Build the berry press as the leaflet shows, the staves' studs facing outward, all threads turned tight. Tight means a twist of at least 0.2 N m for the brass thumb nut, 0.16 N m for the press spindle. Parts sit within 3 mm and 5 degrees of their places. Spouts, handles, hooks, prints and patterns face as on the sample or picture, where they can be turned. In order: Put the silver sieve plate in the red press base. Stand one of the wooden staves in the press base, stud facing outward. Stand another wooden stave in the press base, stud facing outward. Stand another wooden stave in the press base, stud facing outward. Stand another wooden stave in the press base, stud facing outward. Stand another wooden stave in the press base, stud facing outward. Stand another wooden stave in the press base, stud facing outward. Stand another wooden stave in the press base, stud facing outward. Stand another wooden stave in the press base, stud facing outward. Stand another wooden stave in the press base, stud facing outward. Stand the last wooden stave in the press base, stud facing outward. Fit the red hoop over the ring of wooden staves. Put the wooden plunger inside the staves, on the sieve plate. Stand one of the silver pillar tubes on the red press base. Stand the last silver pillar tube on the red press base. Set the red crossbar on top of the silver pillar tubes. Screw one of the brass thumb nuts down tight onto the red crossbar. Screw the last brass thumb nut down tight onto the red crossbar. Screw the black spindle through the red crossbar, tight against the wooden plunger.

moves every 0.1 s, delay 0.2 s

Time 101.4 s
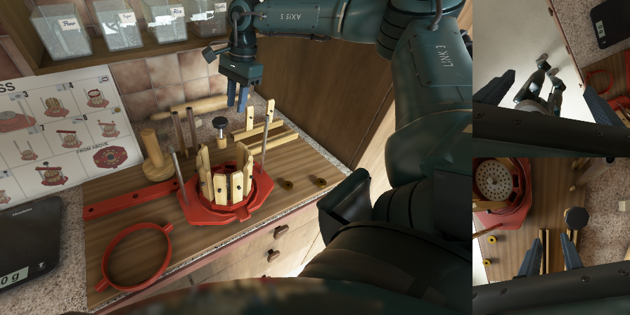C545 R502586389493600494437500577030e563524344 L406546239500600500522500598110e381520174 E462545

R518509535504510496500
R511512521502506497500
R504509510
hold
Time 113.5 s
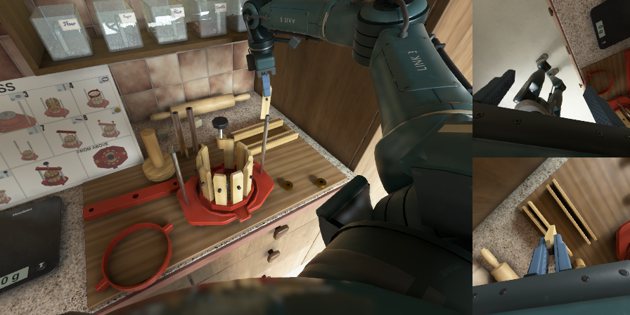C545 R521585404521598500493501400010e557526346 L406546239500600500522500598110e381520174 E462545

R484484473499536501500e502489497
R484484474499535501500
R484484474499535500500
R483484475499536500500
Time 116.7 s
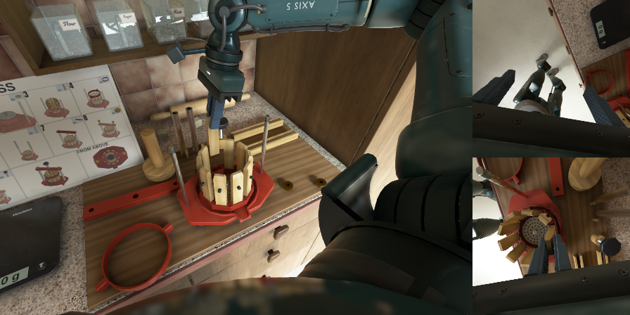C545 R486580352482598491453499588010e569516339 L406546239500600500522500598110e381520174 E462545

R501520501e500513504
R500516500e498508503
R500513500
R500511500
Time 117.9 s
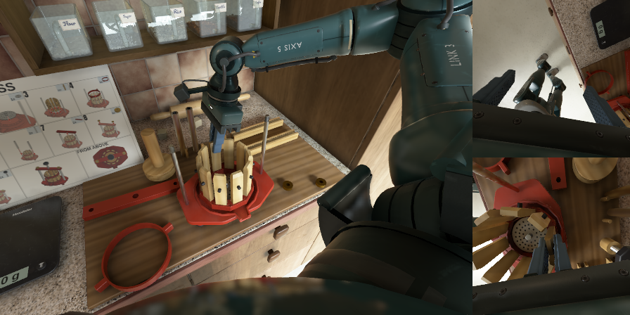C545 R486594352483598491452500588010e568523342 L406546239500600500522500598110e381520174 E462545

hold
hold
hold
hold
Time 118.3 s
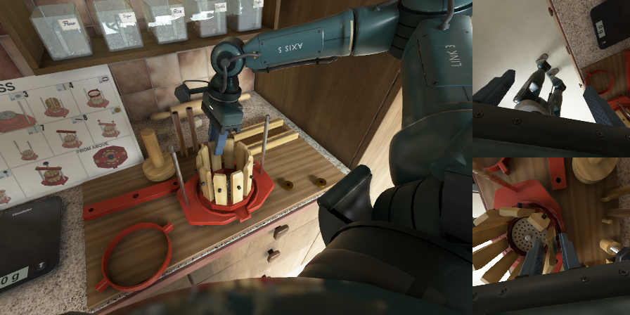C545 R486595352482598491452499588026e568523342 L406546239500600500522500598110e381520174 E462545

hold
hold
R500486500
R500473498500498500510
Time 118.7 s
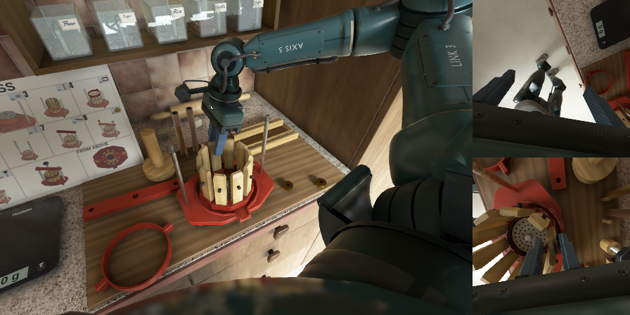C545 R486595352482598491452499588026e568523342 L406546239500600500522500598110e381520174 E462545

R500468490501491499500
R501473481501483498500
R500484472502474497500
R499495467502468497500e491491501
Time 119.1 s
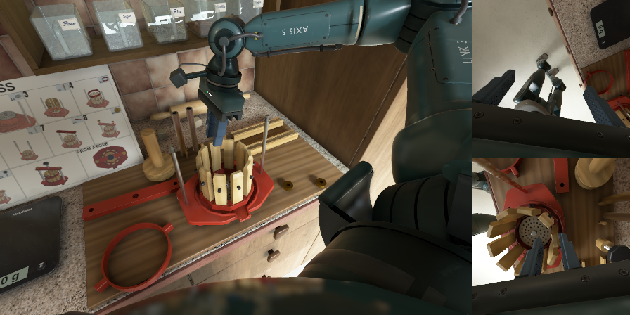C545 R487583348485598490442499581026e569520340 L406546239500600500522500598110e381520174 E462545

R498501465503466497500e488491502
R498501467503466498500e486493502
R496501468503466498500e484494503
R494501469504465499500e481493503
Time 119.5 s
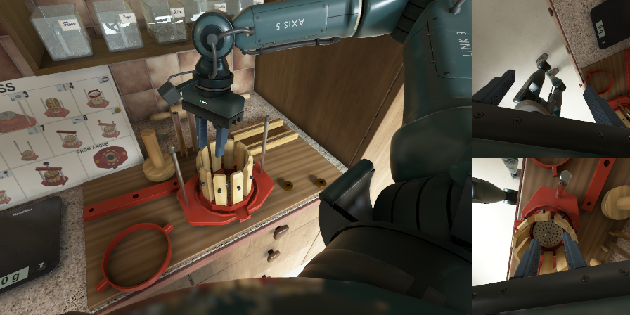C545 R486582334494599489411500545036e565516341 L406546239500600500522500598110e381520174 E462545

R493501470504465499500
R492501472504466499500
R490501473503466500500
R488502474503466501500
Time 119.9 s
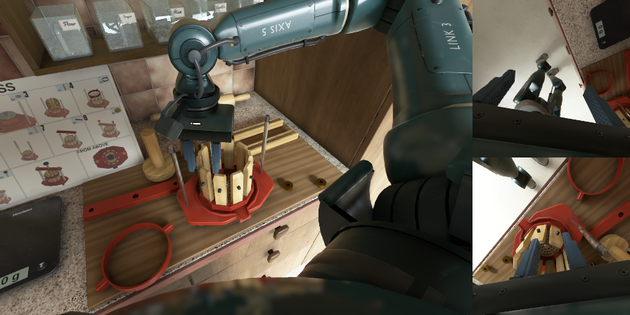C545 R483583322501600493400500496036e556514342 L406546239500600500522500598110e381520174 E462545

R485505475503466501500
R483509476503466502500e469496500
R482513478503466502500
R482516479503465503500
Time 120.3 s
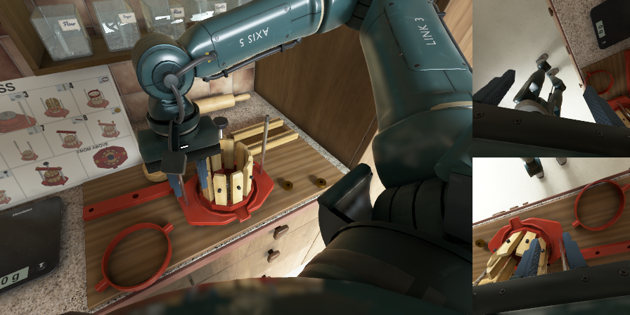C545 R477585311502600498415501448036e543512343 L406546239500600500522500598110e381520174 E462545

R480516479502465503500
R479516480502466503500
R477516481502466503500
R476517481501466504500e469509496
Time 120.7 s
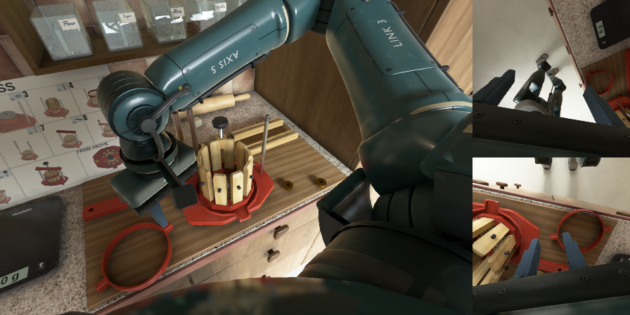C545 R469591302498600501451500413036e530514343 L406546239500600500522500598110e381520174 E462545

R475516482501466504500
R474516484501466504500
R472516484500465504500
R471516485499465504500
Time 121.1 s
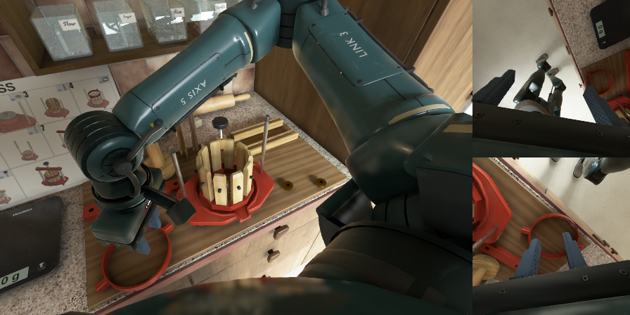C545 R458598294493600501499501400036e517519341 L406546239500600500522500598110e381520174 E462545

R470516485499465504500
R469516486498466503500
R468517487498466503500e476518491
R470518489498468503500
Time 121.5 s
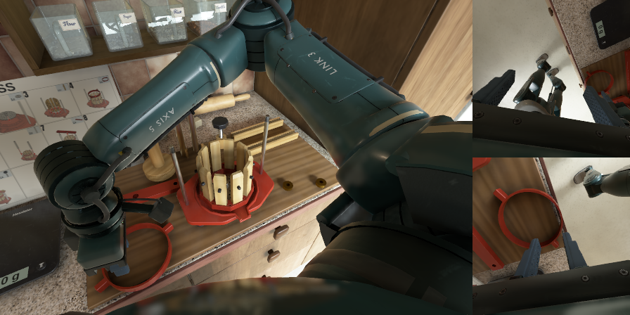C545 R446605288490599494548499412036e506527339 L406546239500600500522500598110e381520174 E462545

R478518492499475503500
R486516494499484502500
R493510497500492501500
R498504499500497501500
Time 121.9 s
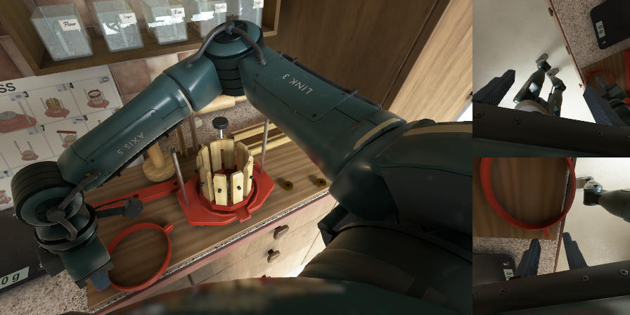C545 R436613284490599488576500435036e499535335 L406546239500600500522500598110e381520174 E462545

hold
hold
R494506499
R488514498500501501500
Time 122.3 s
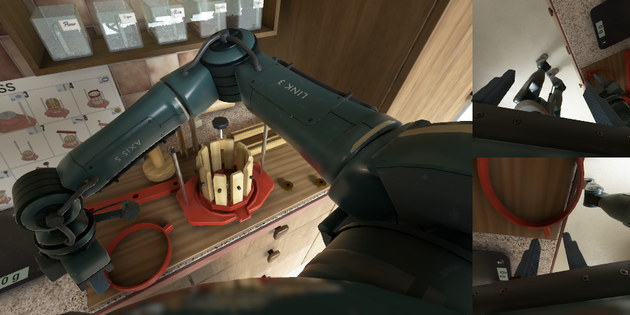C545 R436614284490599487578500437036e498535335 L406546239500600500522500598110e381520174 E462545

R491519498
R497520499
R500519500
R500517500
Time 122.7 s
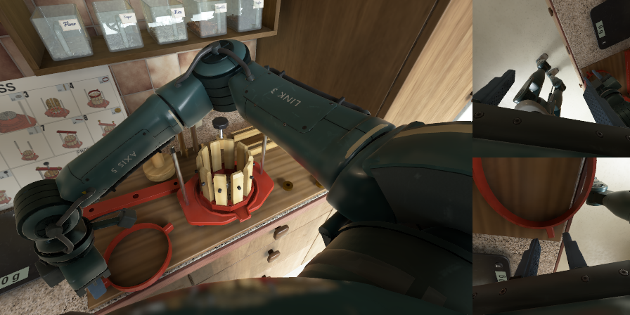C545 R433621283489599487577501437036e495540333 L406546239500600500522500598110e381520174 E462545

R500510500
hold
hold
R500500500500500500464
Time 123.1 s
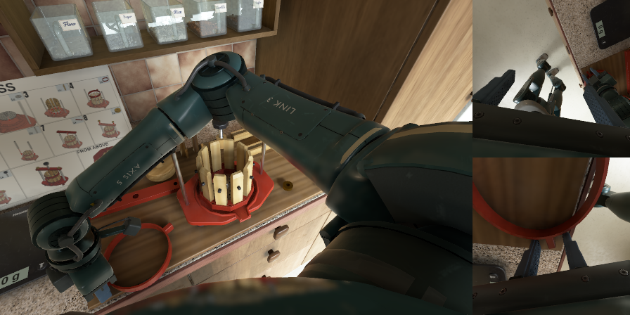C545 R432625283489599487577501437036e495543333 L406546239500600500522500598110e381520174 E462545

hold
hold
hold
hold
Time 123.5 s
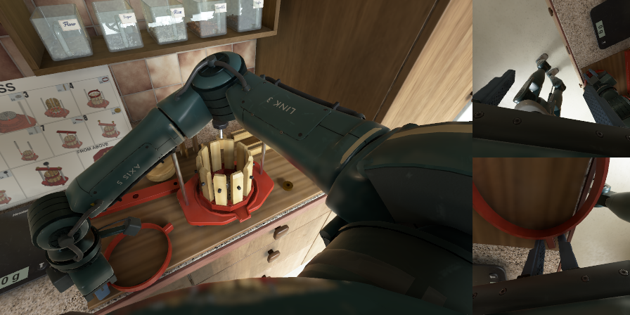C545 R432625283489599487577501437013e495543333 L406546239500600500522500598110e381520174 E462545

hold
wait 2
R501487500
R502472501499499500500
R503457502500498500500
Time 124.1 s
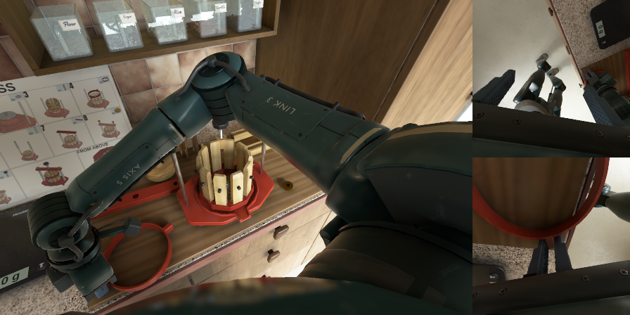C545 R433625283489599487577501437011e495542333 L406546239500600500522500598110e381520174 E462545

R505449502501497500500
R506444503501497500500e512466504
R507444503500497499500
R507444503500497499500
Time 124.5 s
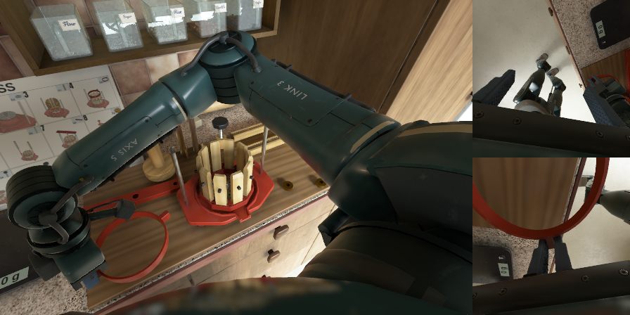C545 R434607284488598486579501439011e500531336 L406546239500600500522500598110e381521174 E462545

R507445503501496499500
R507444503501496500500
R507445503500497500500
R508445504500497500500
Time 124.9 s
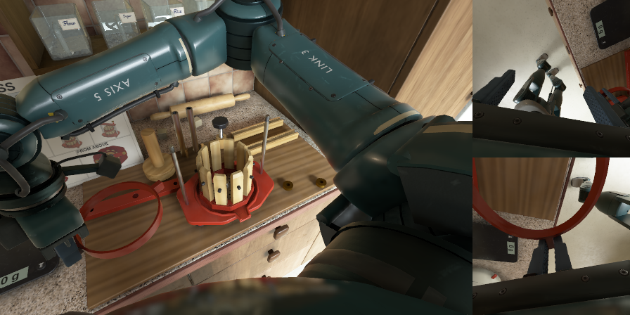C545 R437583285489598486582501442011e505519336 L406546239500600500522500598110e381520174 E462545

R511449505501495499500
R521466511501489499500e520486504
R532486517501484500500
R539498521501482500500
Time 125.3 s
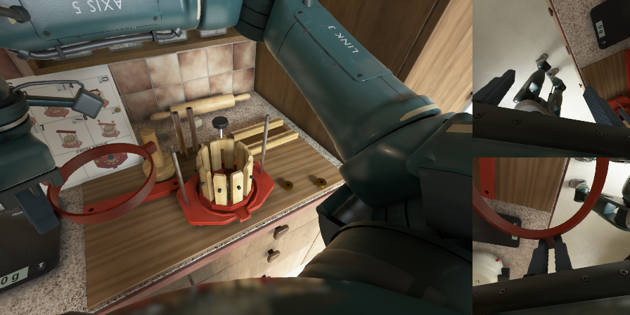C545 R441562287490598485585501448011e512512337 L406546239500600500522500598110e381520174 E462545

R541500521501481499500
R540501520501481498500
R539501520502481499500
R540501521502481499500e537509508
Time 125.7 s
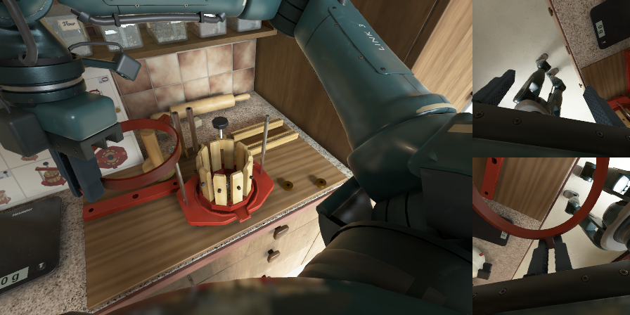C545 R457560296494598483596501473011e527516343 L406546239500600500522500598110e381520174 E462545

R541500522501481499500e539507505
R540499521501482499500
R539499521502482500500
R539500521502481500500
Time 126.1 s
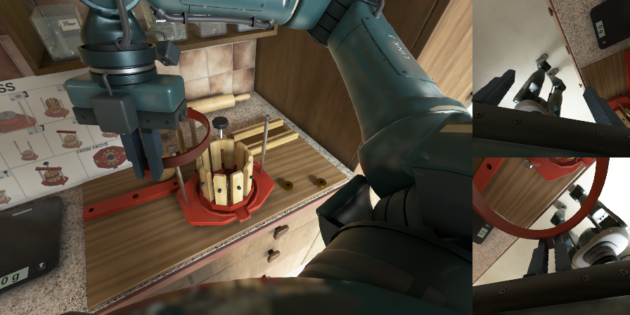C545 R474561305499598483600501500011e544521346 L406546239500600500522500598110e381520174 E462545

R540500521501481499500
R540500521501481499500
R538503520502482500500
R532514518502484500500e534512492
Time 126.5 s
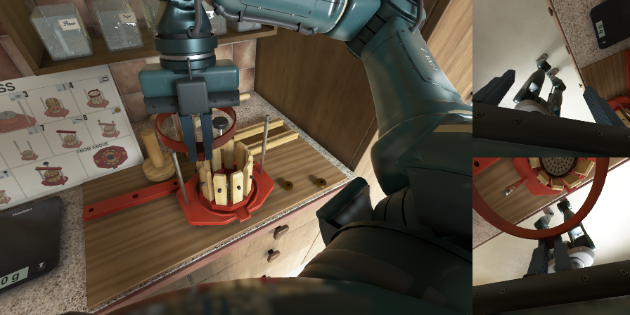C545 R491561313504599483596500527011e560526345 L406546239500600500522500598110e381520174 E462545

R525526514502488500500e528514492
R514536508501493499500e518514495
R505538503
R500533501
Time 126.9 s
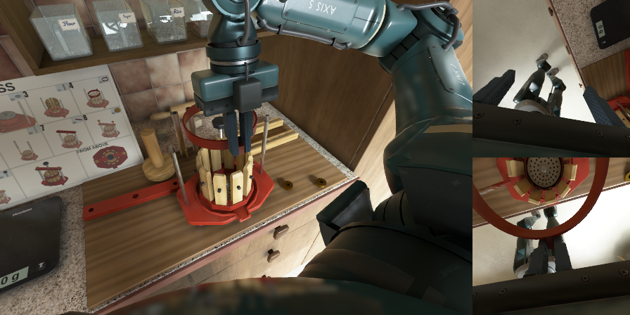C545 R503569320508599486588500547011e572533342 L406546239500600500522500598110e381520174 E462545

R499525501
R500514500501500501500
hold
hold
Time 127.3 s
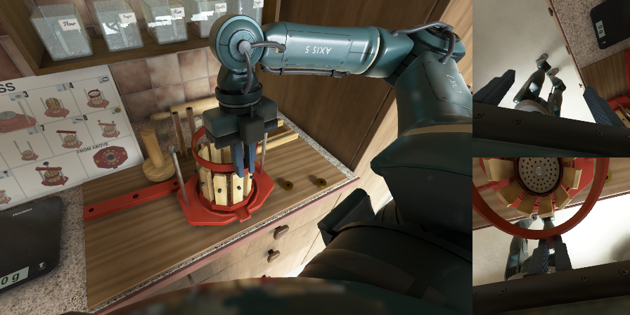C545 R504582320509599485588499548011e573537342 L406546239500600500522500598110e381520174 E462545

hold
hold
R499506501501500501500
R498512501
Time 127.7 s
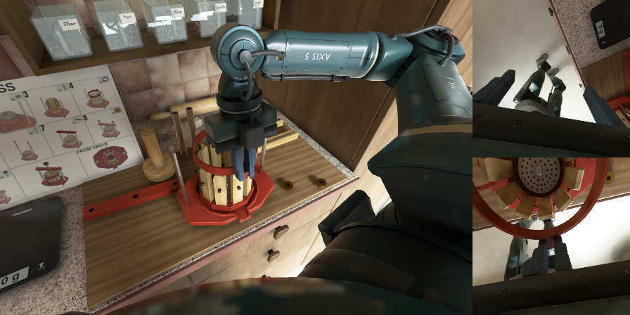C545 R504582320508599485588500548011e573537342 L406546239500600500522500598110e381520174 E462545

R498515500501500501500
R499514500
R500514500
R500514500
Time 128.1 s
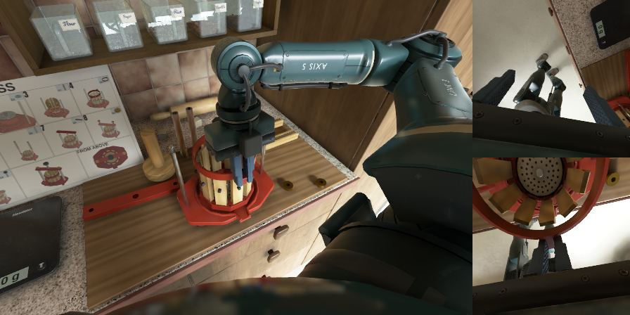C545 R503588320508599486588500548011e573539342 L406546239500600500522500598110e381520174 E462545

R500514500
R500513501
R500508500
hold
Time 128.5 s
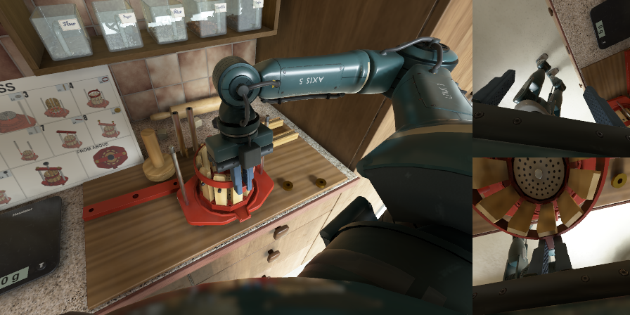C545 R503595320508599485588500548011e574541342 L406546239500600500522500598110e381520174 E462545

hold
R500501500500500500519
hold
hold
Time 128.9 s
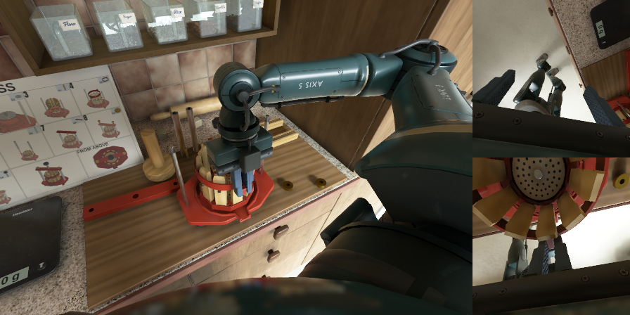C545 R503595321508599486588500548012e574542342 L406546239500600500522500598110e381520174 E462545

R500500500
hold
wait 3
R500488500
R498476502
